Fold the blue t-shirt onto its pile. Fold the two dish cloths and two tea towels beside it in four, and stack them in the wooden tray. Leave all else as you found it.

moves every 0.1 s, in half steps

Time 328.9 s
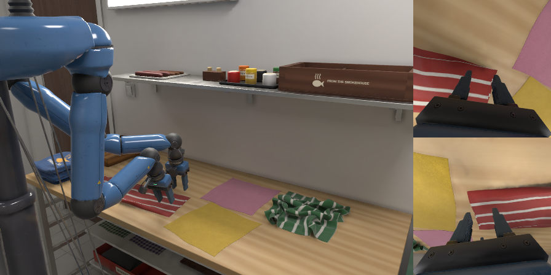C517 R456666564519594528408506540046e409619477 L467666596507599512592498460047e387597568

hold
R498506501 L500504500
R497512499 L497510499
R496516497 L495516498
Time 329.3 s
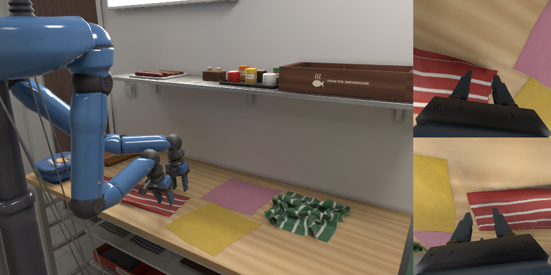C517 R455668564519594528408506540046e409619477 L467668596508599512592498460047e387597568

R496520497 L495522498
R496524500 L496526500
R497526499 L496526500
R499524498 L497522499
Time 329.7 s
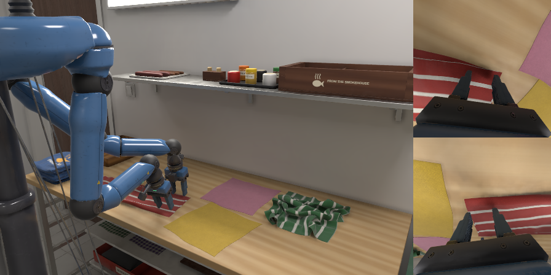C517 R455673564519594528408506540046e408619476 L466674596507599512592498460047e387597568

R500520500 L499518498
R500514500 L500514500
R500510500 L500512500
R500506500 L500508500
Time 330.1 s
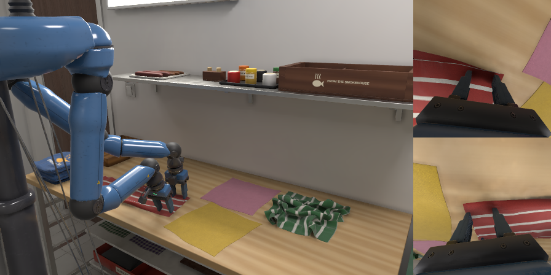C517 R455676564519594528408506540046e408619476 L466677596507599512592498460047e388596569

R500504500
L500502500500500500497
L500502500500500500509
hold
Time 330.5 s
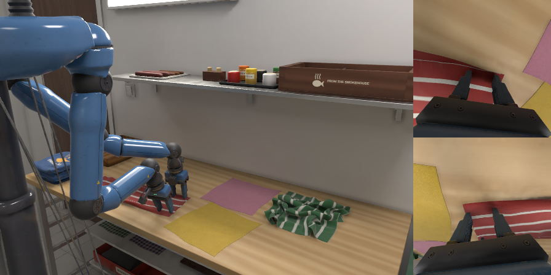C517 R455676564519594528408506540046e408619476 L466677596507599512592498460047e388595569

hold
hold
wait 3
R500500500500500500494 L498502501500500500494
hold
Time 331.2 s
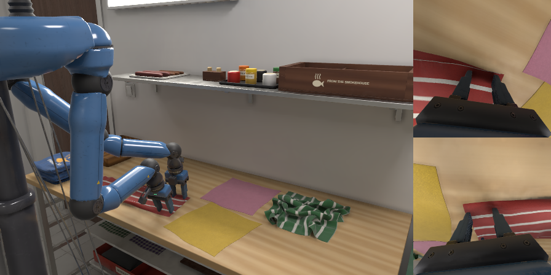C517 R455676564518594528408506540046e408619476 L466677596507599512592498460046e388595569

L500502500500500500494
hold
hold
hold
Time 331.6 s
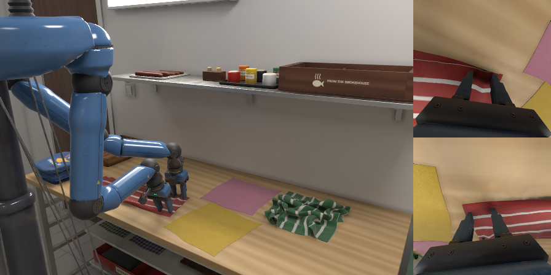C517 R455676564518594528408506540040e408619476 L466677596507599512592498460040e388595569

R500500500500500500495 L500502500500500500494
hold
hold
hold
R500502500500500500494 L500502500499500498494
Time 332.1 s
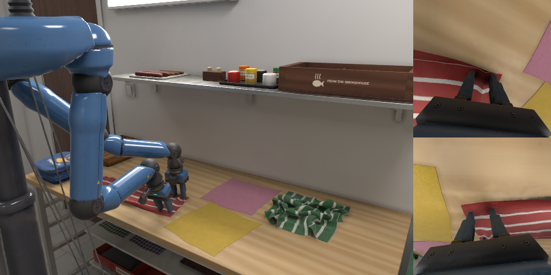C517 R455676564518594528408506540029e408619476 L466677596507599512592498460029e388595569

hold
L500502500500500500500
hold
hold
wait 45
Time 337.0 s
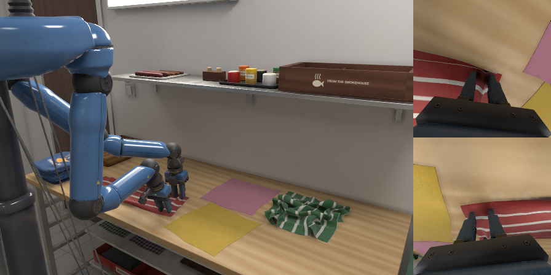C517 R454676564518594528408506540029e408619476 L466677596507599512592498460028e388595569

R500500500499500498493 L500502500500500500494
hold
R502500499500500500500
R503500501500500500504
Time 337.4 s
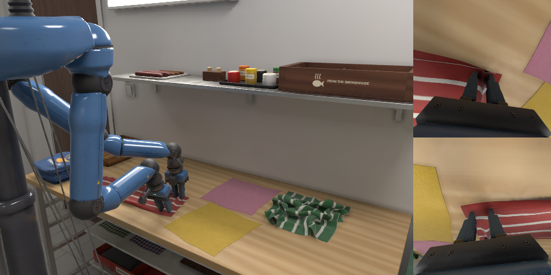C517 R455676564519594528408506540023e408619476 L466677596507599512592498460023e388595569

hold
R500500500
R500500500500500500493 L500502500500500500494
hold
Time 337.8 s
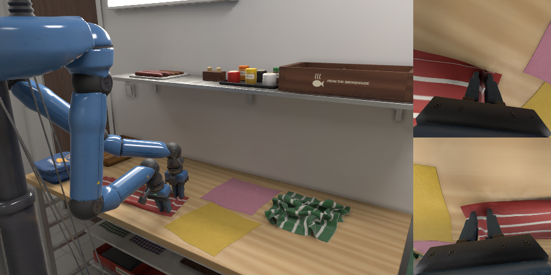C517 R455676564519594528408506540023e408619476 L466677596507599512592498460017e388595569

hold
hold
hold
hold
R500500500500500500495 L500502500500500500494
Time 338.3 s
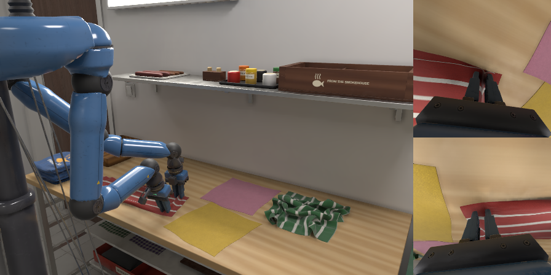C517 R455676564519594528408506540011e408619476 L466677596507599512592498460017e388595569

hold
hold
hold
hold
hold
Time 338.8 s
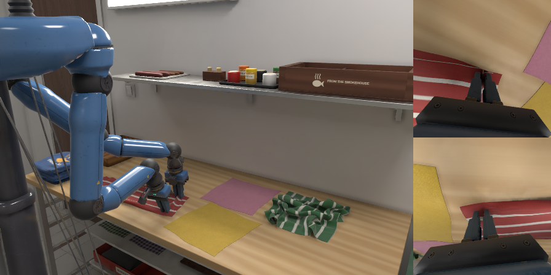C517 R455676564519594528408506540011e408619476 L466677596507599512592498460011e388595569

R500500500500500500497 L500502500500500500496
hold
L500502500500500500503
hold
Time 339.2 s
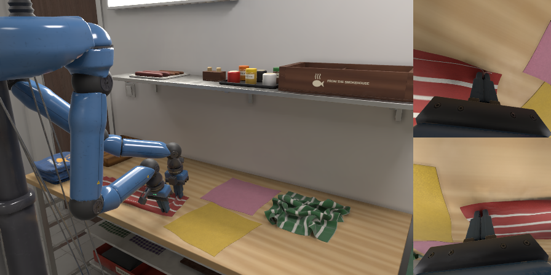C517 R455676564519594528408506540006e408619476 L466677596507599512592498460005e388595569

hold
hold
R501502502500500500495 L500502500502500499495
hold
R500500500 L500502500500500500500
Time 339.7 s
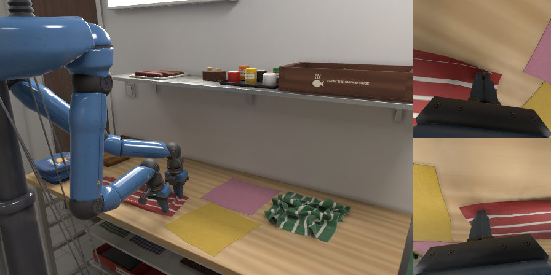C517 R455677564519594528408506540000e408619476 L466677596508599512592498460005e388596569

hold
hold
hold
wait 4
R500496500500500500512 L498502501500500500513
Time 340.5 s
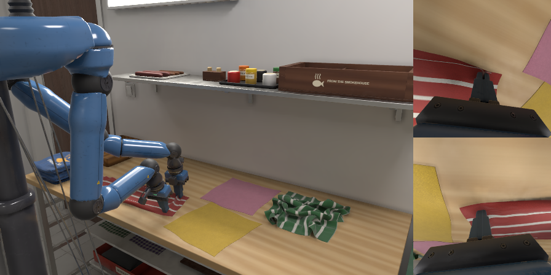C517 R455676564519594528408506540000e408619476 L466677596508599512592498460003e388595569

R500492500500500500530 L498502501500500500529
R500490500
R500492500500500500540 L500502500500500500540
R501494502500500500537 L500502500500500500538
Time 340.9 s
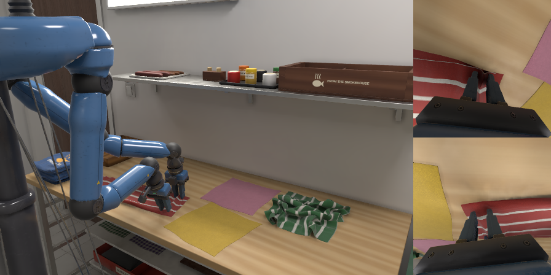C517 R455675564519594528408506540031e408619476 L466677596508599512592498460030e388596569

hold
L498502501
R500500500
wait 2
L498498501
L496494502
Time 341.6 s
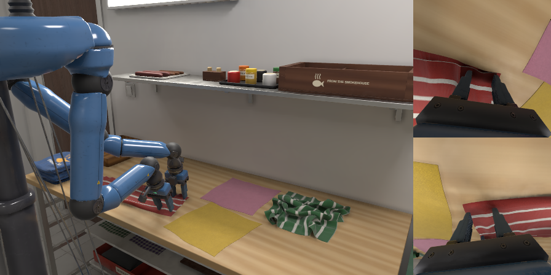C517 R455675564519594528408506540046e408619476 L466677596507599512592498460046e388596569

R500500500496500502500 L495492503496500502500
R498500501491500505500 L492492502493500504500
R498502501492500506500 L492496502491500505500
R498504501492500506500 L495502503492500506500
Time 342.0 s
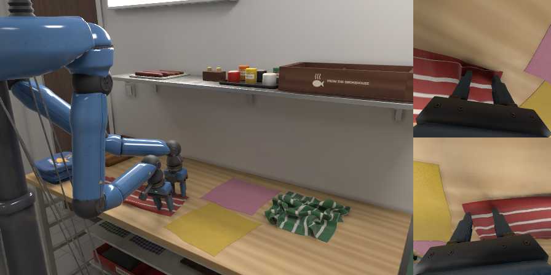C517 R454675564516596524408505539046e410620478 L465676596505600508592498461046e388595570

R500508500 L498506501
R500510500 L499508498498500501500
R499510498 L499510498
R499508498 L500508500
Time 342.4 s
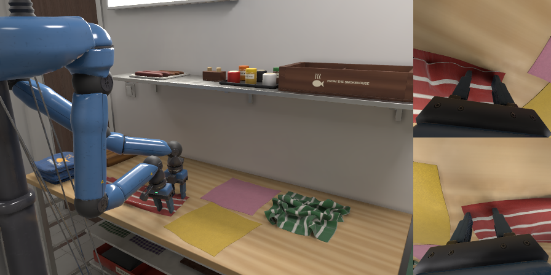C517 R455677564515596522408505539046e410620480 L465677596503600505592499461046e390593571

hold
hold
hold
R499506498500500504500 L498506501501500502500
